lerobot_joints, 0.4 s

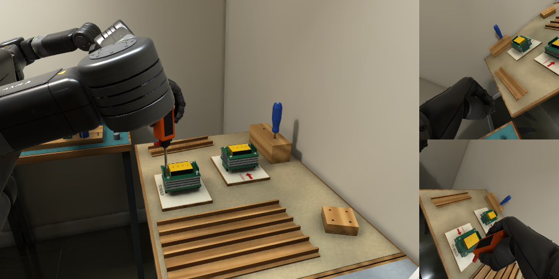R joints 111 22 -88 115 73 -78 67, 417 29 234, 1 -6 -100, 88 47 -2, 35, tips 18 21 124, 20 72 126, 3 71 125, -13 70 122, -28 68 109. L joints 101 99 -81 133 78 -71 37, 358 380 203, 1 -1 -100, -100 0 -1, 0, tips 14 -41 125, 21 -51 126, 4 -52 125, -13 -51 122, -27 -53 109. Torso joints 258. Base. Camera 309 -730 529, 27 87 -42, 96 -30 0
{"right_j1.pos": 110.8, "right_j2.pos": 22.2, "right_j3.pos": -88.5, "right_j4.pos": 115.1, "right_j5.pos": 73.3, "right_j6.pos": -78.1, "right_j7.pos": 67.3, "right_grip.pos": 37, "right_thumb_x.pos": 18.2, "right_thumb_y.pos": 21.2, "right_thumb_z.pos": 124.4, "right_index_x.pos": 20.0, "right_index_y.pos": 71.9, "right_index_z.pos": 125.6, "right_middle_x.pos": 2.9, "right_middle_y.pos": 71.2, "right_middle_z.pos": 125.2, "right_ring_x.pos": -12.8, "right_ring_y.pos": 70.1, "right_ring_z.pos": 122.0, "right_little_x.pos": -27.7, "right_little_y.pos": 67.9, "right_little_z.pos": 109.3, "left_j1.pos": 100.6, "left_j2.pos": 98.7, "left_j3.pos": -81.3, "left_j4.pos": 133.2, "left_j5.pos": 78.2, "left_j6.pos": -71.0, "left_j7.pos": 36.9, "left_grip.pos": 0, "left_thumb_x.pos": 14.1, "left_thumb_y.pos": -40.7, "left_thumb_z.pos": 125.1, "left_index_x.pos": 20.9, "left_index_y.pos": -50.9, "left_index_z.pos": 125.8, "left_middle_x.pos": 4.2, "left_middle_y.pos": -51.6, "left_middle_z.pos": 125.4, "left_ring_x.pos": -12.6, "left_ring_y.pos": -50.7, "left_ring_z.pos": 121.8, "left_little_x.pos": -27.3, "left_little_y.pos": -52.5, "left_little_z.pos": 109.1, "t1.pos": 258.1, "forward.pos": 0.0, "left.pos": 0.0, "turn_left.pos": 0.0}

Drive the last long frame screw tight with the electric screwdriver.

{"right_j1.pos": 112.1, "right_j2.pos": 20.9, "right_j3.pos": -87.8, "right_j4.pos": 112.4, "right_j5.pos": 74.6, "right_j6.pos": -80.3, "right_j7.pos": 68.7, "right_grip.pos": 21, "right_thumb_x.pos": 16.0, "right_thumb_y.pos": 59.0, "right_thumb_z.pos": 109.4, "right_index_x.pos": 19.6, "right_index_y.pos": 48.8, "right_index_z.pos": 118.6, "right_middle_x.pos": 3.9, "right_middle_y.pos": 59.7, "right_middle_z.pos": 121.1, "right_ring_x.pos": -12.0, "right_ring_y.pos": 64.1, "right_ring_z.pos": 120.5, "right_little_x.pos": -27.6, "right_little_y.pos": 67.8, "right_little_z.pos": 109.3, "left_j1.pos": 100.5, "left_j2.pos": 98.7, "left_j3.pos": -81.4, "left_j4.pos": 133.2, "left_j5.pos": 78.2, "left_j6.pos": -70.9, "left_j7.pos": 36.9, "left_grip.pos": 0, "left_thumb_x.pos": 15.0, "left_thumb_y.pos": -43.7, "left_thumb_z.pos": 124.4, "left_index_x.pos": 20.7, "left_index_y.pos": -50.8, "left_index_z.pos": 125.7, "left_middle_x.pos": 4.1, "left_middle_y.pos": -51.7, "left_middle_z.pos": 125.5, "left_ring_x.pos": -12.6, "left_ring_y.pos": -50.1, "left_ring_z.pos": 121.7, "left_little_x.pos": -27.2, "left_little_y.pos": -52.4, "left_little_z.pos": 109.1, "t1.pos": 258.2, "forward.pos": 0.0, "left.pos": 0.1, "turn_left.pos": 0.0}
